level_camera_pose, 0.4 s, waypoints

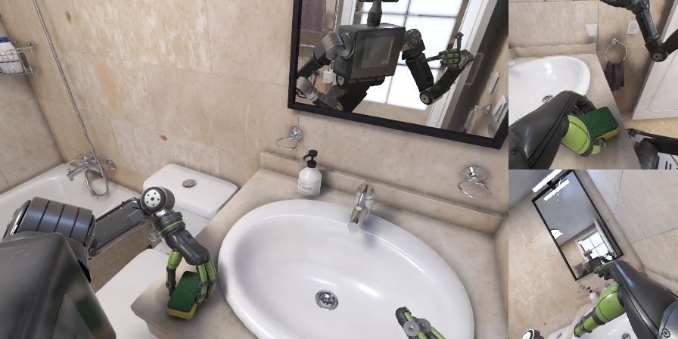R 107 319 132, -48 13 87, 77 -42 48, 96, tips 15 -12 123, 21 106 124, 4 106 125, -13 107 122, -28 104 102. L -156 595 389, -10 81 -57, -96 9 28, 51, tips 15 -13 125, 21 -81 126, 4 -79 125, -12 -79 122, -28 -76 109. Camera 1492, -1 56 83, 100 1 0
R527580283452513587577458548096t500500500i500500500m500500500r500500500l500500500 L461649347490581443404509528051t500500500i500500500m500500500r500500500l500500500

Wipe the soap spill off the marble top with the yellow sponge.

L461651347489581442405508529048t500498500i500501500m500501500
